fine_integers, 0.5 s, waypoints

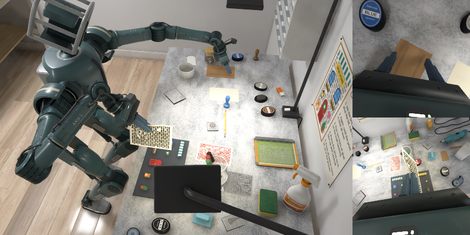R 435 -299 304, 70 0 -71, 0 -100 0, 0. L 689 437 35, 39 12 -91, 28 -96 0, 74. Base. Camera 663 -948 1086, -13 67 -73, 98 18 -2
43450,-29928,30390,29008,30,11957,18,68946,43705,3466,-29814,-4307,-6341,7433,0,0,0

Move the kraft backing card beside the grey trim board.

43405,-29930,30401,28987,0,11916,43,69069,43748,1042,-29776,-4296,-6361,7433,5,-11,-2
